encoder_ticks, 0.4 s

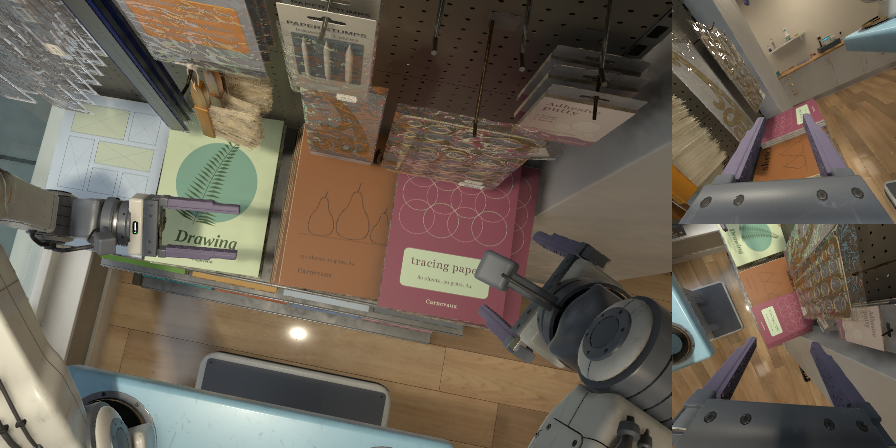R joints 23 -15 102 12 80 91, 568 -251 575, 27 11 -96, 89 -42 20, 80. L joints 28 48 130 69 85 -21, 588 91 311, 12 -99 -10, -92 -7 -39, 55. Torso joints 908. Camera 487 -83 1212, 15 3 -99, 19 -98 0
2305,1881,3213,2185,2961,3078,80,2362,2599,3524,2835,3017,1806,55,908

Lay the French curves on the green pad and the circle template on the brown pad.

2305,1881,3213,2184,2961,3079,80,2308,2813,3462,3011,3140,1787,51,908
